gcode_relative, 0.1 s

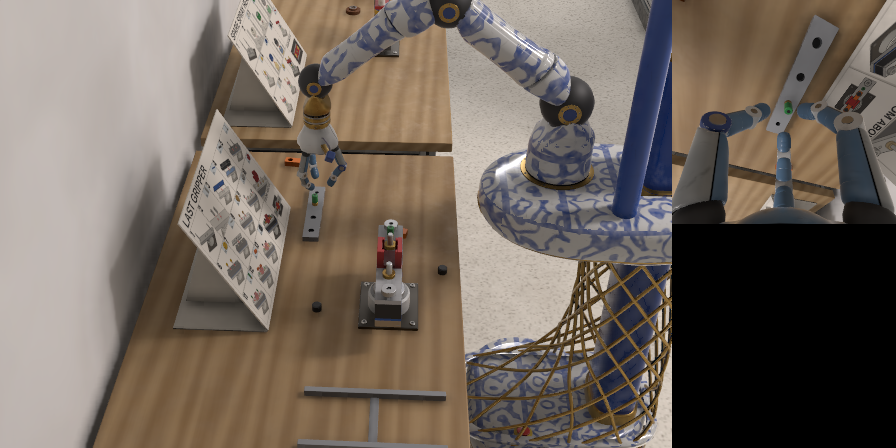R 590 -4 941, 0 0 -100, 99 -13 0, 37, tips 0 -26 147, 23 13 146, -23 13 146. Base. Camera 408 1770 2142, 7 -80 -60, -100 -7 -2

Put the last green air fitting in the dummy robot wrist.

G91 G1 X1.8 Y-2.3 Z-4.6 A0.0 B0.0 C0.0 S36.6
